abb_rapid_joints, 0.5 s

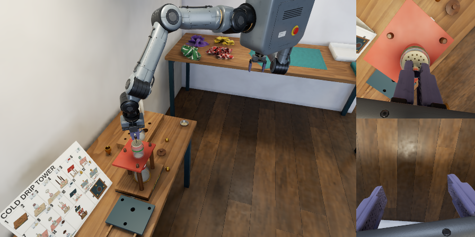R joints -6 -11 38 107 -38 -97 34, 329 -380 910, 0 1 -100, 58 82 0, 94. L joints -18 105 -97 70 39 33 -91, 9 794 1043, 13 -5 -99, -36 -93 0, 12. Torso joints 606. Base. Camera -756 1049 1763, 66 -42 -62, -54 -84 -1
T_ROB_R: MoveAbsJ [-6.0,-10.8,37.7,107.0,-38.2,-97.4,34.4], vmax, fine, tool0;
T_ROB_R: g_MoveTo 94.0;
T_ROB_L: MoveAbsJ [-17.8,105.2,-97.3,70.0,39.3,32.9,-91.0], vmax, fine, tool0;
T_ROB_L: g_MoveTo 11.6;
Set_torso [606.1];
Set_base [0.0,0.0,0.0];

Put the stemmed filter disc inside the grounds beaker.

T_ROB_L: MoveAbsJ [-17.8,104.0,-97.1,69.0,39.0,32.7,-91.1], vmax, fine, tool0;
T_ROB_L: g_MoveTo 0.0;
Set_base [0.0,0.1,0.0];
